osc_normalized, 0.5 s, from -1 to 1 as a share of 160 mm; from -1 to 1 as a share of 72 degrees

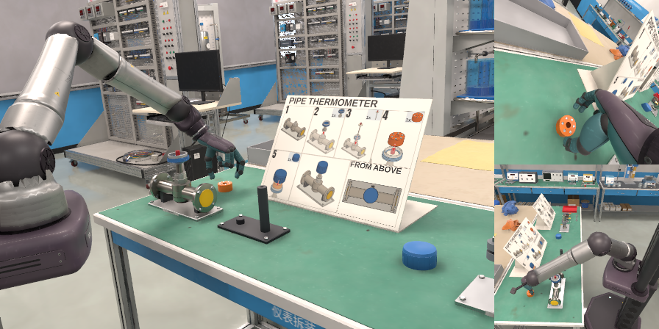R 539 385 850, 0 -1 -100, 93 -36 0, 58, tips 15 10 124, 24 83 125, 6 83 125, -10 40 66, -21 39 59. Base. Camera 190 -858 1214, 31 92 -26, 94 -34 -8

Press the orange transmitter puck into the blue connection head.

[-0.014, 0.009, -0.110, 0.000, 0.000, 0.000, -0.21, 0.000, 0.000, 0.000, 0.000, 0.000, 0.000, 0.000, 0.000, 0.000, 0.000, 0.000, 0.000, 0.000, 0.000, 0.000, 0.000, 0.000, 0.000]
